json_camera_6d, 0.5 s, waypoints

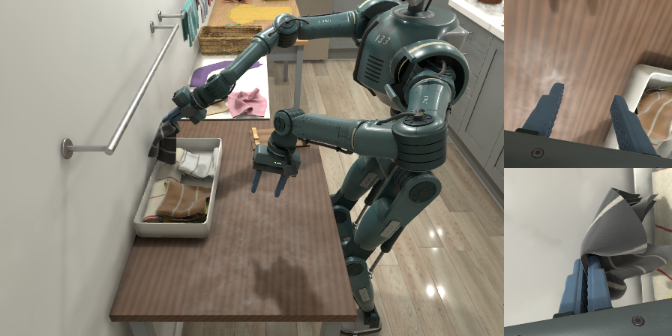R -275 -154 1232, -82 45 35, 57 65 50, 3. L 37 56 994, -24 78 58, -97 -20 -14, 53. Base. Camera 819, -2 -80 -61
{"right": {"position": [-0.275, -0.154, 1.232], "rotation": [0.004, -0.610, 0.792, 0.571, 0.652, 0.499], "gripper": 0.003}, "left": {"position": [0.037, 0.056, 0.994], "rotation": [-0.002, 0.597, -0.803, -0.970, -0.197, -0.144], "gripper": 0.053}, "base": [0.000, 0.000, 0.000]}

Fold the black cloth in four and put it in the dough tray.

{"right": {"position": [-0.245, -0.129, 1.250], "rotation": [0.003, -0.613, 0.790, 0.606, 0.630, 0.486], "gripper": 0.000}, "left": {"position": [0.037, 0.056, 0.993], "rotation": [-0.002, 0.597, -0.803, -0.970, -0.197, -0.144], "gripper": 0.053}, "base": [0.000, 0.000, 0.000]}
